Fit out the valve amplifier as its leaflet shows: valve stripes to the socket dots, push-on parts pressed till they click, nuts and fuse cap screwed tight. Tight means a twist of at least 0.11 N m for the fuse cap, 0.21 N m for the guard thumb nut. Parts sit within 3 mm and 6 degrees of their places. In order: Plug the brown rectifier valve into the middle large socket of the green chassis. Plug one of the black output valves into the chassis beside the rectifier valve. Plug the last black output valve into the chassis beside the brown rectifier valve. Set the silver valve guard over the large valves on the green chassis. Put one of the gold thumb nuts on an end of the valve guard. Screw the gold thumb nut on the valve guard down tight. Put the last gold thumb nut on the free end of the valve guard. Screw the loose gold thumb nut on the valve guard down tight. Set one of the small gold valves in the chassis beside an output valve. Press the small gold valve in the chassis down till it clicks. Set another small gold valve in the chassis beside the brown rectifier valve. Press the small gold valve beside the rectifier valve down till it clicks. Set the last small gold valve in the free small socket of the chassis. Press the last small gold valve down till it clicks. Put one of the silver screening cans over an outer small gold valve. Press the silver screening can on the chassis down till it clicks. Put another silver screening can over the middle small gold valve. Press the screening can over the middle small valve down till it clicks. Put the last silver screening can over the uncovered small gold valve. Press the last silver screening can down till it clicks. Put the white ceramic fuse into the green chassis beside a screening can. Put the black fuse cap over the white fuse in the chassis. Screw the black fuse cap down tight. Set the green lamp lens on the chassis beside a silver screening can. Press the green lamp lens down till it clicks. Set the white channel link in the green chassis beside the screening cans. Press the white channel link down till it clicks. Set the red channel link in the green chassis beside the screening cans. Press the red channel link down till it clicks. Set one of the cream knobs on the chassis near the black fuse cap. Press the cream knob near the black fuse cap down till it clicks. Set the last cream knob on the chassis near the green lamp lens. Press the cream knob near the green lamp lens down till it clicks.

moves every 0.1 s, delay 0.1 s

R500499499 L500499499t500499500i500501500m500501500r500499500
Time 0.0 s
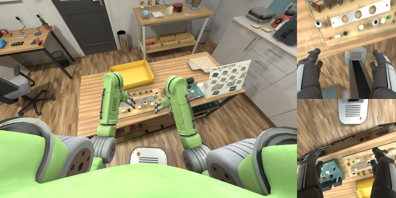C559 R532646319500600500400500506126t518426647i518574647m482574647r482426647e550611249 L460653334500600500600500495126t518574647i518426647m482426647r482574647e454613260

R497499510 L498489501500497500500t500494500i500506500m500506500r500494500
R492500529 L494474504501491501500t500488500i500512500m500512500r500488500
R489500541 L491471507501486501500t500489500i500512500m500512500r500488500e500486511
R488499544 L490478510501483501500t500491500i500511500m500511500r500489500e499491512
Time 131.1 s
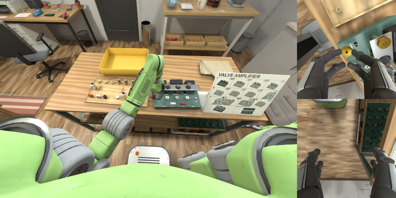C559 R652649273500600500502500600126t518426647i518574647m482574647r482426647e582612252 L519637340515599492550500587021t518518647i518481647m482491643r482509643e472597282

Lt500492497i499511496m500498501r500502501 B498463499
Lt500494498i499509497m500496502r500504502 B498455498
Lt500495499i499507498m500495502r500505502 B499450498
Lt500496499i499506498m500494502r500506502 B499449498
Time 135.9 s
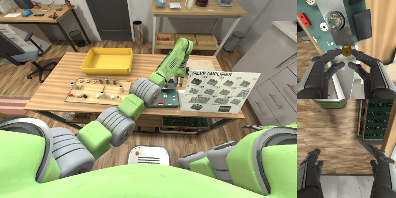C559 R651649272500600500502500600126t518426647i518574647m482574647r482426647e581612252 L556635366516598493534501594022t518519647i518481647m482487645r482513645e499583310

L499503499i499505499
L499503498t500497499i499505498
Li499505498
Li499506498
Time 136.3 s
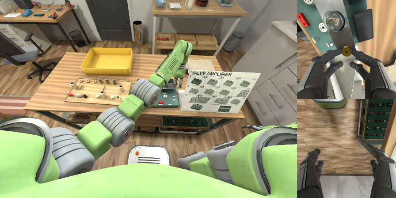C559 R651649272500600500502500600126t518426647i518574647m482574647r482426647e581612252 L556637366516598493534501594022t518519647i518480648m482484646r482517646e499584310

Lt500495498i499508497m500503499r500497499
Lt500494498i499510497m500504499r500496499
Lt500493498i499511497m500505499r500495499
L499499499i499511497m500504499r500496499
Li499510497m500502499r500498499
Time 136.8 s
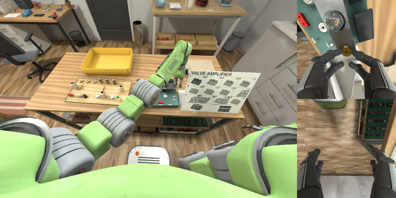C559 R652649272500600500502500600126t518426647i518574647m482574647r482426647e581612252 L556637366516598493534501594022t518518647i518481647m482487645r482513645e499584309

Lt500497499i499505499m500499500r500501500
Lt500501500i500501500
Li500499500m500497501r500503501
Lt500502500i500498500m500497501r500503501
Lt500502499i500498499m500496500r500504500
Lt500503500i500497500m500496500r500504500
Lt500503500i500497500m500496500r500504500
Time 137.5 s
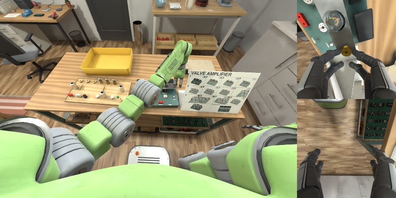C559 R652649272500600500502500600126t518426647i518574647m482574647r482426647e581612252 L557637366516598493534501594026t518521647i518479647m482485645r482515645e499584310

Li500498500m500495501r500505501
Li500500499m500495501r500504501
Lr500504501
L498500499500500498500m500497501
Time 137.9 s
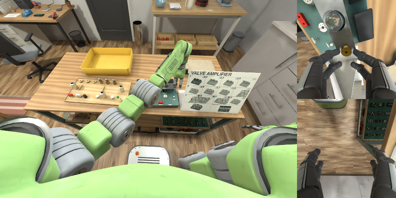C559 R651649272500600500502500600126t518426647i518574647m482574647r482426647e581612252 L556637366516598493534501594031t518523647i518476647m482480646r482520646e499584309

L498500499500500496500
L493500500499500495500
L486499503
L485499498
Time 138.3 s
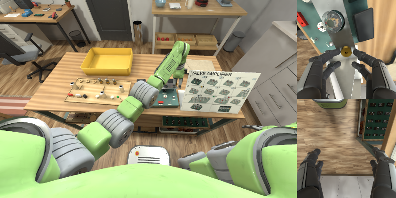C559 R651649272500600500502500600126t518426647i518574647m482574647r482426647e581612252 L556637366520598492534500594030t518523647i518477646m482478647r482522646e497587309

L490499488
L498500486
L506499495
L511499499t500497499
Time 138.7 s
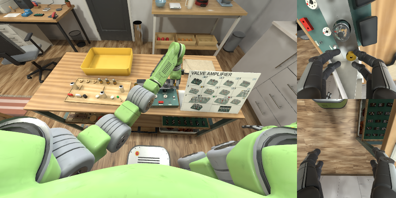C559 R652649272500600500502500600126t518426647i518574647m482574647r482426647e581612252 L552637364521597492534500594032t519525647i518477646m482477647r482522646e494591307

L513500497
L512500492t499496499
L509499487t499495499
L507499491t499494498
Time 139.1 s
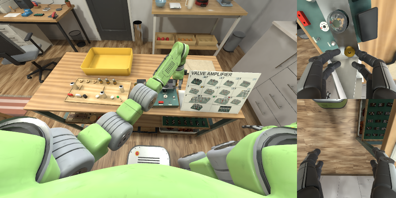C559 R652649272500600500502500600126t518426647i518574647m482574647r482426647e581612252 L556637363521597492534500594034t519527647i518477646m482477647r482522646e497589307

L508499504t500492498
L507499514t500492498
L505499520t500498500
L499500515t500502501
